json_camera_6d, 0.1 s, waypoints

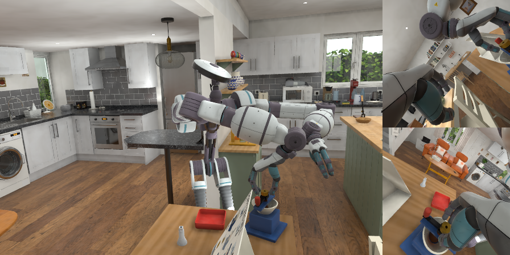R 309 263 1159, 6 98 19, -91 -3 42, 38, tips 22 29 153, 34 87 154, 9 87 154. L 576 194 1177, 22 90 -37, 31 30 91, 45, tips 21 -25 153, 33 -91 154, 9 -90 154. Base. Camera 691, -5 -98 -20
{"right": {"position": [0.309, 0.263, 1.159], "rotation": [-0.417, 0.193, -0.888, -0.907, -0.027, 0.420], "gripper": 0.038, "thumb": [0.022, 0.029, 0.153], "index": [0.034, 0.087, 0.154], "middle": [0.009, 0.087, 0.154]}, "left": {"position": [0.576, 0.194, 1.177], "rotation": [-0.926, 0.315, 0.209, 0.305, 0.295, 0.905], "gripper": 0.045, "thumb": [0.021, -0.025, 0.153], "index": [0.033, -0.091, 0.154], "middle": [0.009, -0.090, 0.154]}, "base": [0.000, 0.000, 0.000]}

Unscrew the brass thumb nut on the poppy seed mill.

{"right": {"position": [0.308, 0.263, 1.158], "rotation": [-0.789, 0.163, -0.593, -0.612, -0.118, 0.782], "gripper": 0.038, "thumb": [0.022, 0.029, 0.153], "index": [0.034, 0.088, 0.154], "middle": [0.009, 0.088, 0.154]}, "left": {"position": [0.575, 0.194, 1.177], "rotation": [-0.926, 0.315, 0.210, 0.306, 0.296, 0.905], "gripper": 0.046, "thumb": [0.021, -0.025, 0.153], "index": [0.034, -0.091, 0.154], "middle": [0.010, -0.091, 0.154]}, "base": [0.000, 0.000, 0.000]}
